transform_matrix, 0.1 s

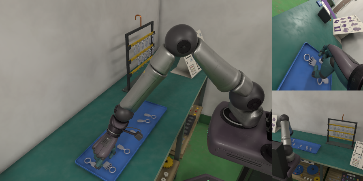R 509 326 809, 16 -2 -99, 15 99 0, 23, tips 17 20 107, 17 72 107, 6 44 74, -10 40 66, -21 40 59. Base. Camera 148 719 1496, 40 -74 -54, -89 -46 -1
matrix: -0.975 0.150 0.164 0.509 0.148 0.989 -0.024 0.326 -0.166 0.000 -0.986 0.809; gripper: 0.023; thumb: 0.017 0.020 0.107; index: 0.017 0.072 0.107; middle: 0.006 0.044 0.074; ring: -0.010 0.040 0.066; little: -0.021 0.040 0.059
base: 0.000 0.000 0.000

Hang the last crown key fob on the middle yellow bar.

matrix: -0.975 0.150 0.164 0.509 0.148 0.989 -0.025 0.325 -0.166 0.000 -0.986 0.793; little: -0.022 0.040 0.058
